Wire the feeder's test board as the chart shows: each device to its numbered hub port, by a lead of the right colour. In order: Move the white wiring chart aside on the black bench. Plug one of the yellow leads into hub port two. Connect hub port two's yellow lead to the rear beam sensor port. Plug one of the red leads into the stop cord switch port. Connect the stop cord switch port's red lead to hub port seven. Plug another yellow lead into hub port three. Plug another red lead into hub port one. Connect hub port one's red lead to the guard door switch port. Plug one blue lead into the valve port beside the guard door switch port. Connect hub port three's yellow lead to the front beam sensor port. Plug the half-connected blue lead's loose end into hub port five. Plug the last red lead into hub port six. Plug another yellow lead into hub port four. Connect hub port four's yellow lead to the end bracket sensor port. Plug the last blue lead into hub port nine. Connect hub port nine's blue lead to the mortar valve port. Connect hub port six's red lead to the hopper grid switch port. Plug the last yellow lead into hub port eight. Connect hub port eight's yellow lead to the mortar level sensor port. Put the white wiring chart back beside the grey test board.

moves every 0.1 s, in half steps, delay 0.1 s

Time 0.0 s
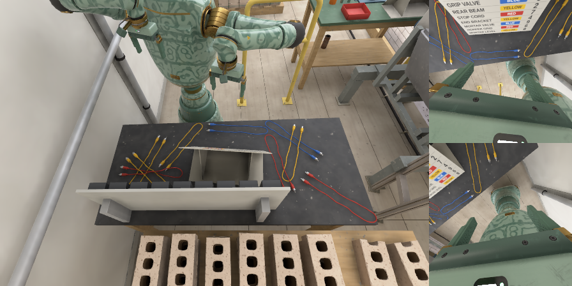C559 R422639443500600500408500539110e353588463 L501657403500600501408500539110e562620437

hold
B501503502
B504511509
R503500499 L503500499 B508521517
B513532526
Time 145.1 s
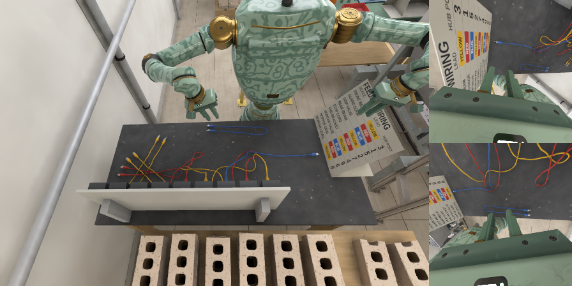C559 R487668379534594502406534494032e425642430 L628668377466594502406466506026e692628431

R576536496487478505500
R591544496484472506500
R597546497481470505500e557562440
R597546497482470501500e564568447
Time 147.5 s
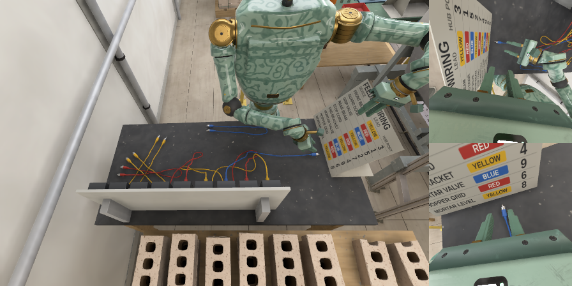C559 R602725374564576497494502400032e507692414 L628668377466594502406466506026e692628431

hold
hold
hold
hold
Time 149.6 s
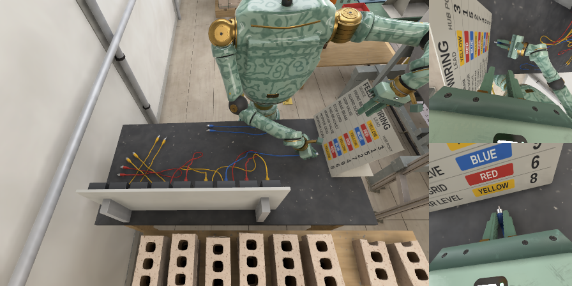C559 R608741374568574500500500400013e513692416 L628668377466594502406466506026e692628431

hold
R499496497
R497482497
R494456498499502502500
R487438499499504502500
R466430498501508503500
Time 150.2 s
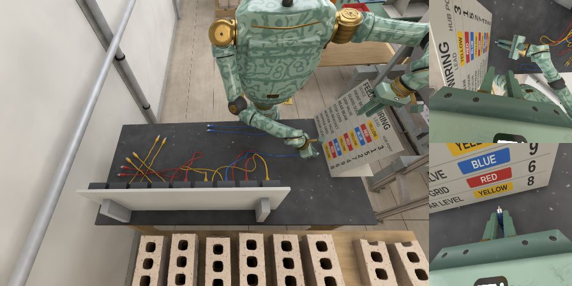C559 R608737373567575499499500400013e512692415 L628668377466594503406466506026e692628431

R441432494502514505500
R421430492501520507500e441508501
R411432490501522507500
R408434491503524508500
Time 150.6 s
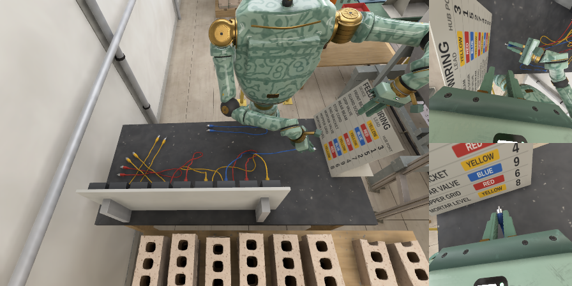C559 R597723372564577493489500401013e502693414 L628668377466594503406466506026e692628431

R404432489503526508500
R404432489502524510500
R404432489504524511500
R401440487505526509500e440478487
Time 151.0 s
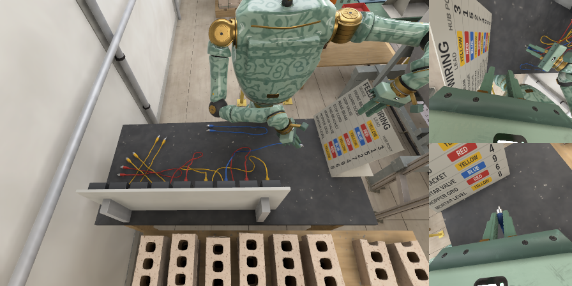C559 R577709369557580482471499404013e488692413 L628668377466594503406466506026e692628431

R397452486504528506500
R392464482503532503500
R388476477501534503500
R382486475501536503500e422486529
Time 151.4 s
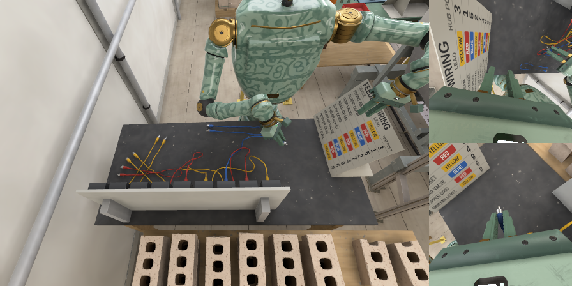C559 R559699367550583475455500411013e474687412 L628668377466594503406466506026e692628431

R384488476502536501500e428486536
R382490475500536500500e429482537
R380490474500536500500e429476537
R382490475502536501500e436474538
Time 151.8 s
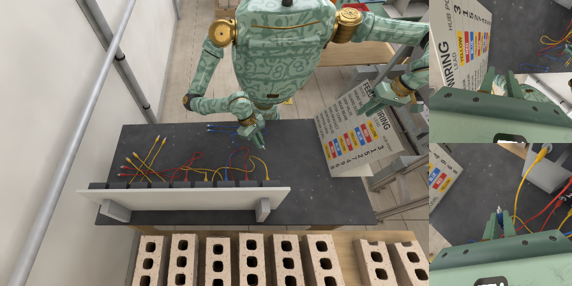C559 R532696361540583462431500427013e458684419 L628668377466594502406466506026e692628431

R384488476501536503500e442472538
R385488474499536502500e447470538
R382490475499536502500e449470537
R384490476500536500500e454470535
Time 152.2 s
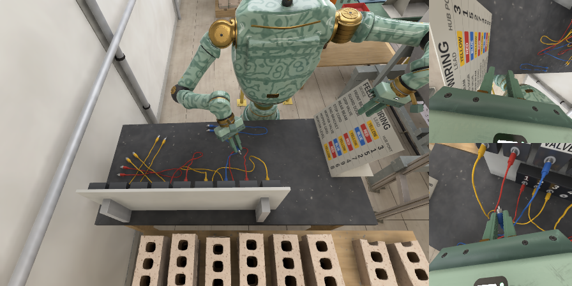C559 R507694355529584453415500448013e445678427 L628668377466594502406466506026e692628431

R384490476500536500500e460470531
R382488475500536500500e466470529
R382488475502536501500e472472525
R389492476500536500500
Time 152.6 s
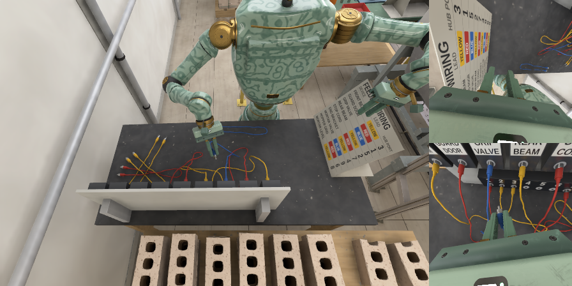C559 R483692350516584448404501471013e436672434 L628668377466594503406466506026e692629431

R397504477497534501500
R420530478495526502500
R445556481491518500500
R470584483485512500500
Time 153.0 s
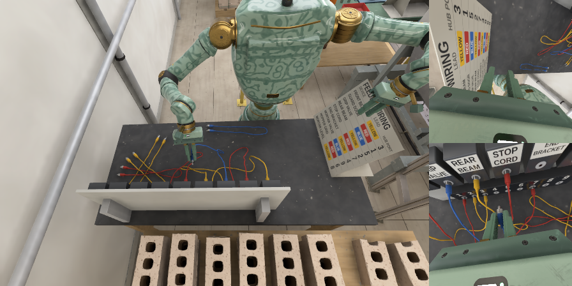C559 R462693345504583445400500494013e433669439 L628668377466594502406466506026e692628431

R487600484482506501500
R496600479484504502500
R500590470488502502500e548554505
R503572458493500501500
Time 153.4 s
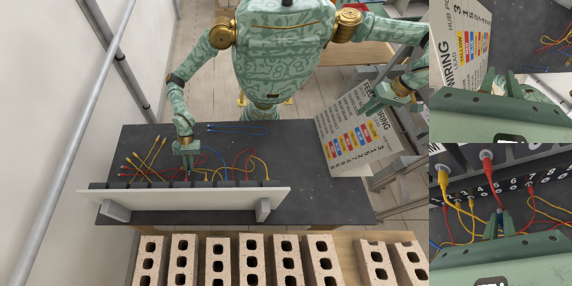C559 R457712341500577437400500500013e439679445 L628668377466594502406466506026e692628431

R504554451496500500500
R503536458
R504522471
R505512485
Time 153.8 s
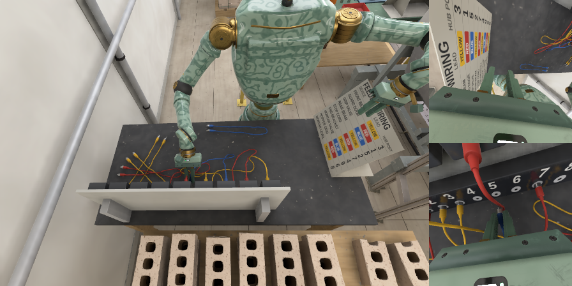C559 R457723333500575434400500501013e447685439 L628668377466594502406466506026e692628431

hold
hold
hold
hold
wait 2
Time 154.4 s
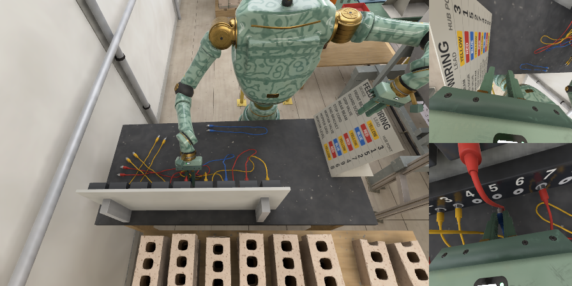C559 R457725330500575434400500500013e448686438 L628668377466594502406466506026e692628431

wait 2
R499500493
R500500485500502500500
R501500478
R500500476
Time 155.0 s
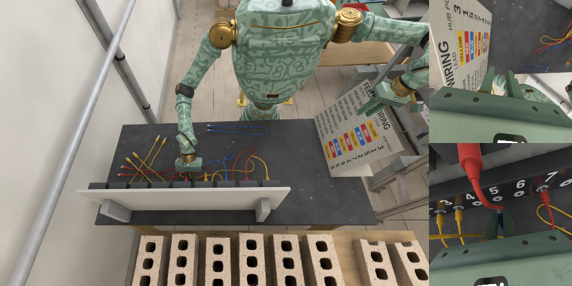C559 R458725328499575434400500501013e449686436 L628668377466594502406466506026e692628431

R500498476
R500498476
R500500476
R499502471
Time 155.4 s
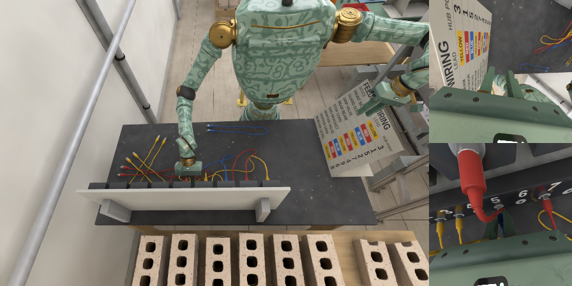C559 R457725323499575434400500501013e450686432 L628667377466594502406466506026e692628431

R500502476
hold
R499502487503500499500
hold
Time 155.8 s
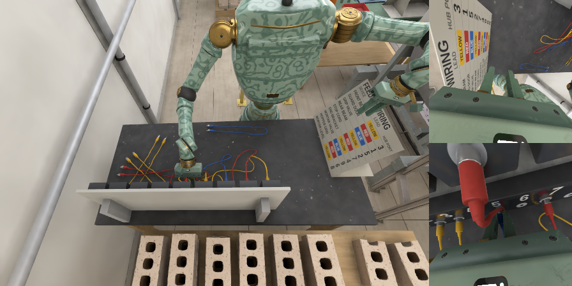C559 R457725322499575433400499501013e451685430 L628667378466594502406466506026e692628431

hold
R501500494
R500500500501500498513
hold
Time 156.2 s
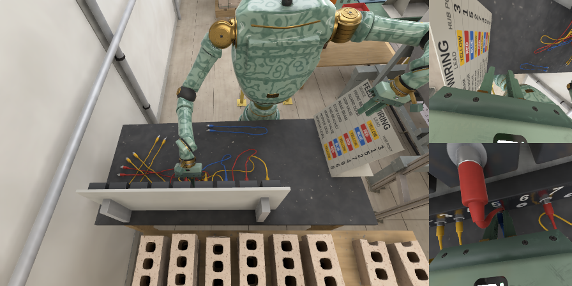C559 R457725322499575434400500501013e451685430 L628667378466594502406466506026e692628431

R500500500502500501500
hold
R501498498
R501492503
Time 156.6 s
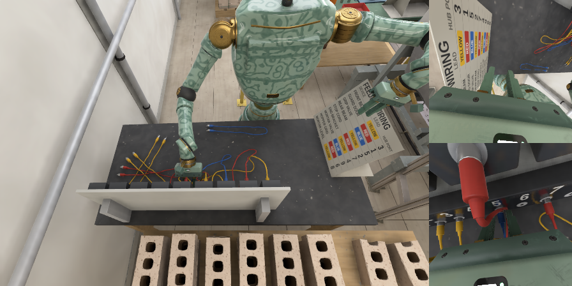C559 R457725322499575433400500501026e451685430 L628668377466594502406466506026e692628431

R499482513
R499464523
R500446530
R500422530
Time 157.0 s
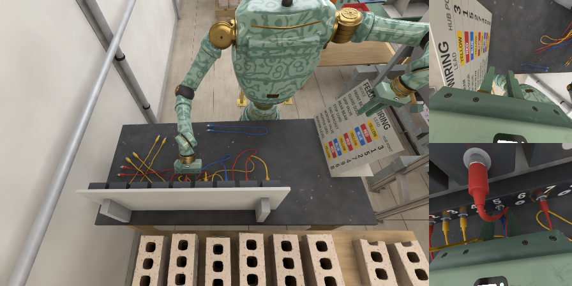C559 R457720325499575434400500501026e449685433 L628668377466594503406466506026e692628431

R502406529
R501394527
R501388527
R500386526
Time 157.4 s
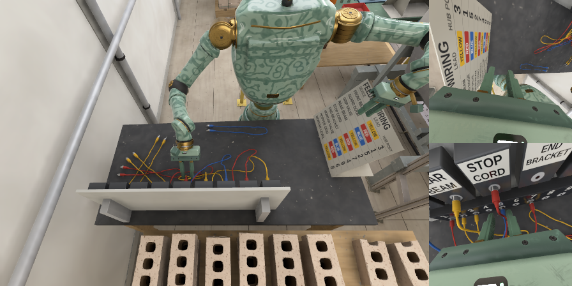C559 R457703330499575434400500501026e442679435 L628668377466594503406466506026e692628431

R500384526
R502386525e470450485
R502386525e471446481
R501386527e471440481
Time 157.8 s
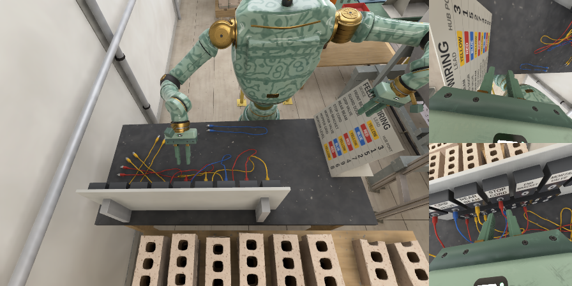C559 R457677336499575434400500502026e435669433 L628668377466594503406466506026e692628431

R501388527e473434482
R501390527501498498500e476432481
R500400524e481436483
R501424518e486448487
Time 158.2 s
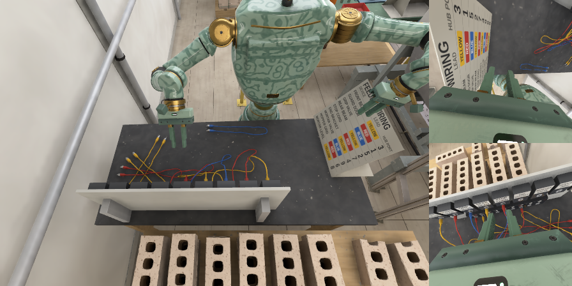C559 R457655341499575434400500501026e430656429 L628668377466594503406466506026e692628431

R502446512e494466489
R499474506
hold
hold
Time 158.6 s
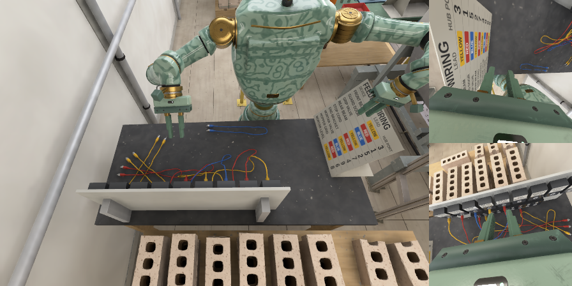C559 R457645343500575434400500501026e428649427 L628668377466594502406466506026e692628431

hold
B500498500
B500492500
B500484500
B500475500
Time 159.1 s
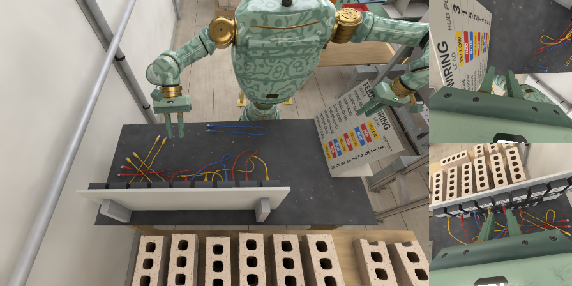C559 R457645343499575434400500501026e426649427 L627668377466594503406466506026e690628431

B500467500
B501460500
B501454501
B500450501
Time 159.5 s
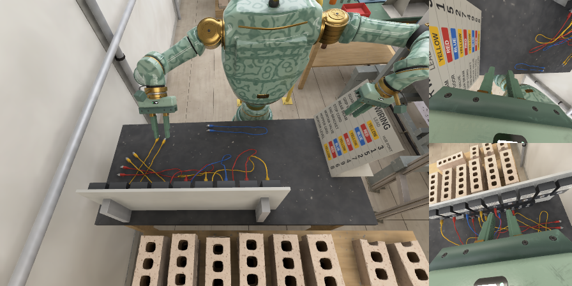C559 R443645343499575434400500501026e413649427 L613668377466594502406466506026e677628431

B500446500
B501444500
B501443500
B500443500
